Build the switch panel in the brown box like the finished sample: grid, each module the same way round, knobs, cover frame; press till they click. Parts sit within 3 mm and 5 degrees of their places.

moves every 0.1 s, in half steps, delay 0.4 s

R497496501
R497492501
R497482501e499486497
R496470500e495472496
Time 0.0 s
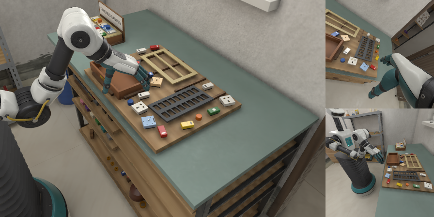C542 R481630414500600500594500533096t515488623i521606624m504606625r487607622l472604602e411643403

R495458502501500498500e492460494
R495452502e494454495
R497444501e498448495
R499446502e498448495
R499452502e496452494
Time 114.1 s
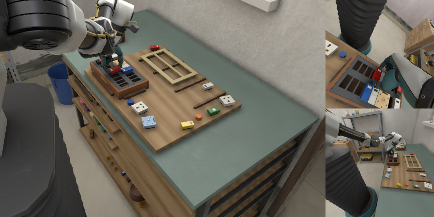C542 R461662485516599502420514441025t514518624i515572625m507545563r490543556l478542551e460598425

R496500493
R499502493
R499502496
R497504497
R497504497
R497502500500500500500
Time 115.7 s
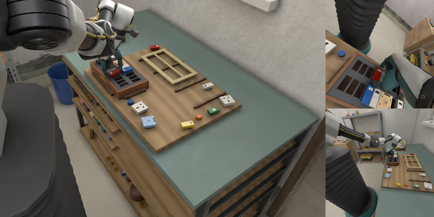C542 R461666485515599504420514442025t514518624i515572625m507545563r490543556l478542551e460599425

Rt501516497i502485497
Rt501505499i501495499
Rt500499500i500501500
Rt500497500i500503500
Rt500496500i500504500
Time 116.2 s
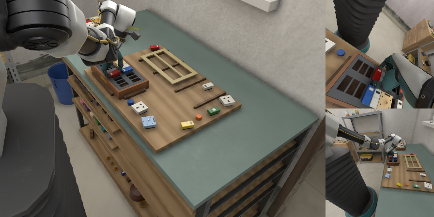C542 R461666485513599506419514443025t514518624i515572625m507545563r490543556l478542551e462602422

R497496497
Ri500503500m500500501r500499501l500500501
Rm500499502l500499501
R499494496
R496482495498500501500m500500501r500500501
R492472491497500505500t500501500m500500503r500500502l501499502
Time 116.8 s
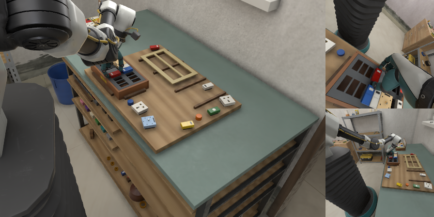C542 R461666484513599506419514442032t514514624i515577625m507545563r490543556l478542551e462602422

R479476481490500513500m500499506r500500504l501499504
R470490473486500520500m500500506r500499503l501499503
R476504481490500516500t501501500m500500505l501498503
R491516489m500500504r500498504l501498503
R497520497
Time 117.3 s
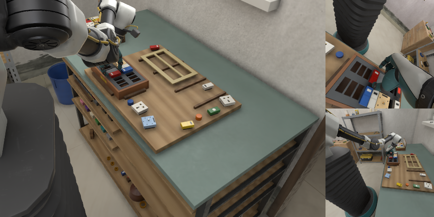C542 R459663483510599504419510442033t514514624i515579625m507544567r490542558l478540553e463602421

R499522496
R498522494r500500502l500501501
Rt498499501
R499520493l500501501
hold
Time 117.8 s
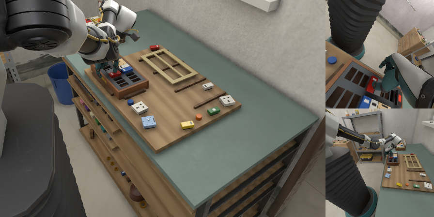C542 R455665481501600499419501442030t516516624i515579625m507543574r490540564l479538558e463601423

R498518491t497494501i500503500l500500501
R498500491497500503500t497493501
R503482497503500503500t496492501
R521468522517500514500t497493501
R540462535532498525500t500499500
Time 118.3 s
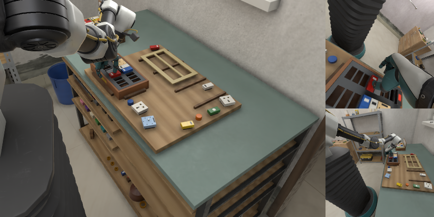C542 R455665481503600500419502442029t517517624i515579625m507543574r490540565l479539559e462600423

R555474506528498524500t502502500
R561488467514498514500t502503499
R560496431503498503500
R557496412493498495500
R557498400486498493500
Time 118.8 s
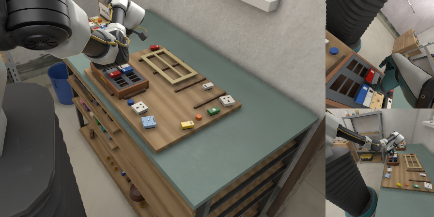C542 R461660486491599515419502442038t513509625i515581625m507543574r490540566l479539559e470603420

R556500395484500490500
R554504394484500490500
R549510403484500490500
R541518421485500492500
R529524441489500493500
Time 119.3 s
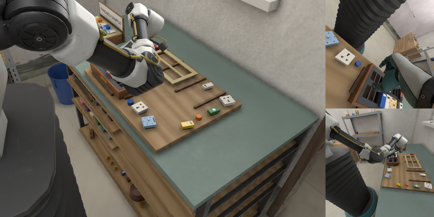C542 R477659466492599512420501440036t515512624i515581625m507543574r490540566l479539559e493609401

R515524469495500497500
R505522488
R499518498
R497514500
R499510498
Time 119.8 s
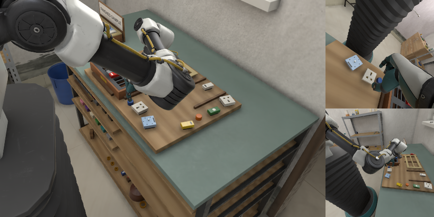C542 R489664444500600501420500440036t515512624i515581625m507543574r490540566l479539559e511604384

R499506498
hold
hold
hold
hold
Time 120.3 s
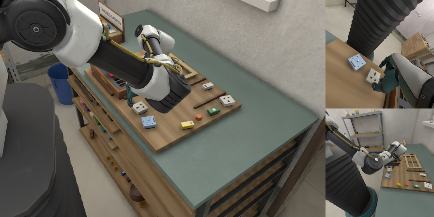C542 R489669444500600500420500440036t515512624i515581625m507543574r490540566l479539559e509606384

hold
R498498501
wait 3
R498510501
R500522503
R498524501
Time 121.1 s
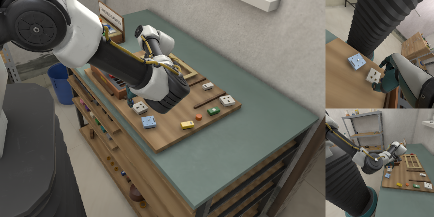C542 R489669444500600500420500440036t515512624i515581625m507543574r490540566l479539559e508607384

R497520500
R499514498
R499508498
R500502500
hold
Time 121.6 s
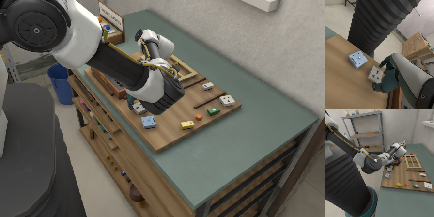C542 R489674444500600500420500440036t515512624i515581625m507543574r490540566l479539559e505609385

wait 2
Rt500505500i500495500
hold
Ri500495500
Rt500504500i500495500
Ri500495500
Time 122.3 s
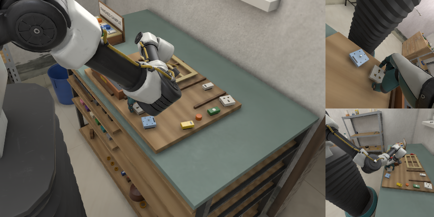C542 R489676444500600500420500440036t515512624i515581625m507543574r490540566l479539559e504611385

Rt500504500i500498500
Ri501495500
Rt501511499i502488498m500500497r500500498l500501498
Rt501518496i502480495r500500497l501500497
Rt501520496i502480495m500500497l501501497
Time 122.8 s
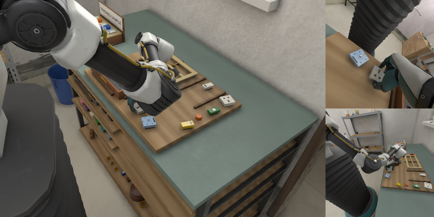C542 R489676444500600500420500440027t515517624i515575626m507543574r490540566l479539559e504611385

R497486500t502522495i503479495m500500497r500500497l501501498
R497466500i503480495m500500497r500500497l500500498
R498448501500510500500m500500497l500500498
R494440505498528501500m500500497r500500497l500500498
R489444512497546503500
R484454521497558503500m500500497r500501497l500501498
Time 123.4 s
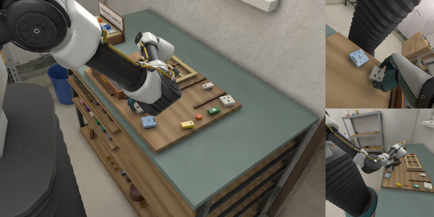C542 R489675444500600500420500440025t515518624i515573625m507544570r490540562l479540556e504610385

R479466528497562503500
R474476535498564504500
R473486536500564503500m500501498r499501499l500501499
R473492536500562503500
R474496535500558503500
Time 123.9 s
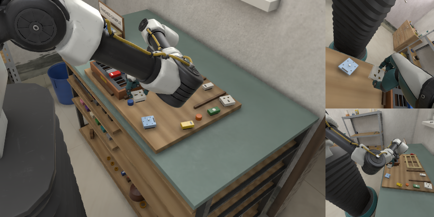C542 R487662447499600499406499467024t515519624i515573625m507544566r490540558l479540553e517599382

R476498533500554503500r500501499l500500499
R477498532501550502500
R479498528501548502500
R478498527503546503500
R479498525503542503500
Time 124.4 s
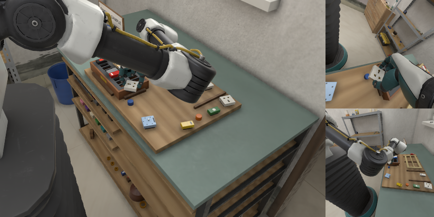C542 R481659457496600498403496523025t515519624i515573625m507545563r490542557l478542552e521594379

R481498524501542502500
R479498525501544502500
R479498525501544502500
R479496525501542502500
R479496528501544502500
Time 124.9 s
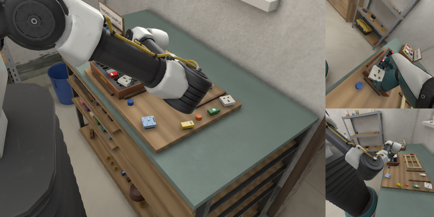C542 R476659465493600501422494562025t515519624i515573625m507545563r490542556l478542551e519599374

R479498528503546500500
R478500527502546499500
R478498527500546500500
R478498527501546502500
R478498527503546500500
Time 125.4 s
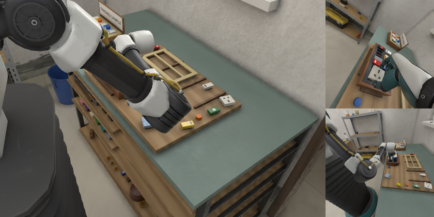C542 R471659472492600504453492588025t515519624i515573625m507545563r490542556l478542551e507613371

R478498529502548499500
R478498529502550499500
R476500531502550499500
R475500529502552499500
R473498530504552499500
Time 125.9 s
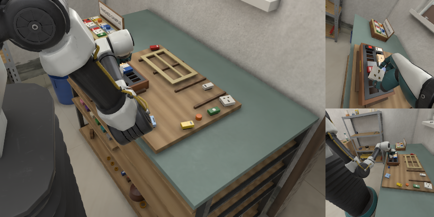C542 R465659479493599509495491599025t515519624i515573625m507545563r490542556l478542551e485626373

R473498533504554499500
R475498532502554499500
R476496531502552499500
R478496527503546497500
R481496521503538497500
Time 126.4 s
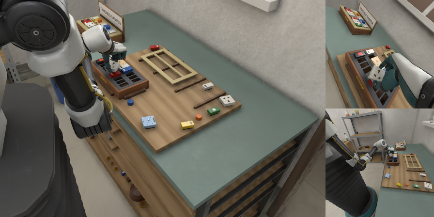C542 R460659488498599513541489590025t515519624i515573625m507545563r490542556l478542551e460629381

R486496514502528499500
R491496508502516499500
R497500503500508500500
R499506498
R499510498
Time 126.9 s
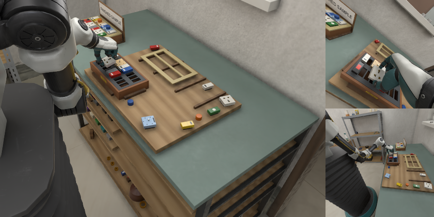C542 R454659496505599514576487563025t515519624i515573625m507545563r490542556l478542551e443624394

R499508498
R499504498
R499500498
hold
R500498497
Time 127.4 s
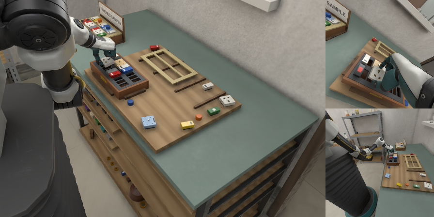C542 R453661498507599514581487557025t515519624i515573625m507545563r490542556l478542551e441622397

hold
hold
hold
R498494494
R498494491
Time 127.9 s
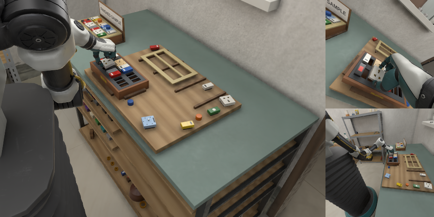C542 R453662498507599514581487557025t515519624i515573625m507545563r490542556l478542551e441622397

R498498491
R499500496
R499502498
R499502498
R499504498
R499504496
R500502494
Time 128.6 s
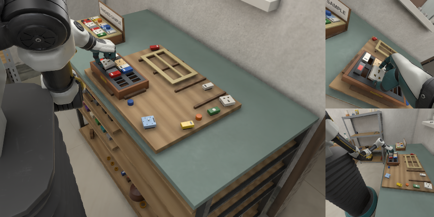C542 R453662497506599514581487557025t515519624i515573625m507545563r490542556l478542551e441623396

R500500494
R500500497
R500500497
R499502498499500498500
R496502498497500497500
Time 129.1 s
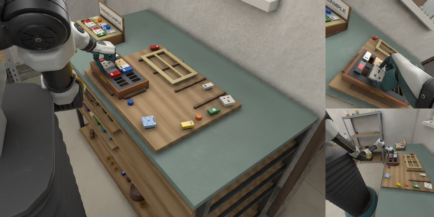C542 R453664496507599514581487557025t515519624i515573625m507545563r490542556l478542551e442623395

R494502500496500495500
R494500500493500495500
R496498498495500497500
hold
hold
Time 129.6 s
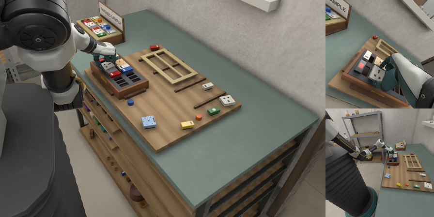C542 R453666496507599513581486557025t515519624i515573625m507545563r490542556l478542551e441622396

hold
hold
R497498497
hold
R499498496
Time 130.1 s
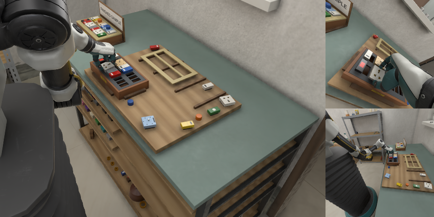C542 R453666496510599510581486558025t515519624i515573625m507545563r490542556l478542551e440621397

hold
hold
Rt501516497i502484497r500501500
Rt500505499i500495499r500501500
Rt500499500i500501500r500499500
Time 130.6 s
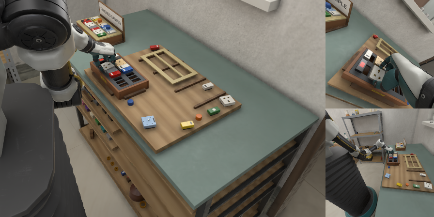C542 R453666496510599510581486558025t515519624i515573625m507545563r490542556l478542551e440622397

Rt500497500i500503500r500499500
Rt500496500i500503500
hold
R499496498
hold
R499494498
